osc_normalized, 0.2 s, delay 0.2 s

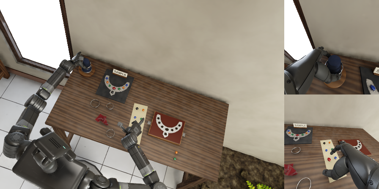R 448 -203 942, 15 38 -91, 92 -38 0, 95, tips 20 9 124, 21 84 125, 4 153 102, -10 37 59, -21 38 54. L 737 289 905, 34 -46 -82, -77 -64 5, 94, tips 21 -12 126, 21 -88 126, 4 -153 102, -10 -38 59, -21 -37 55. Base. Camera -96 -307 2462, 46 8 -88, 42 -90 14

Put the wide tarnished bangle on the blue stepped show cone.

[0.000, 0.000, 0.000, 0.000, 0.000, 0.000, -0.97, 0.000, 0.000, 0.000, 0.000, 0.000, 0.000, 0.000, 0.000, 0.000, 0.000, 0.000, 0.000, 0.000, 0.000, 0.000, 0.002, -0.003, -0.067, 0.000, 0.000, 0.000, -0.64, 0.000, 0.000, 0.000, 0.000, 0.000, 0.000, 0.000, 0.000, 0.000, 0.000, 0.000, 0.000, 0.000, 0.000, 0.000, 0.000, 0.000, 0.000]
